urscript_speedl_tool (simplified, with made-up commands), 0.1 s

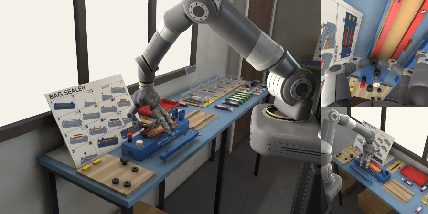R -49 524 1191, 0 100 0, 96 0 -28, 20, tips 0 -24 158, 30 112 167, 0 19 161, -30 113 166. Base. Camera 595, 1 34 94, 100 -3 0

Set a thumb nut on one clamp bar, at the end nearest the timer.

speedl(in_tool([0.001, 0.000, 0.022, 0.00, 0.00, 0.00]), a=5)
rq_move(247)
set_thumb([0.000, 0.000, 0.000])
set_index([0.000, 0.011, -0.014])
set_middle([0.000, 0.000, 0.000])
set_ring([0.000, 0.000, 0.000])
set_base([0.000, 0.000, 0.00])
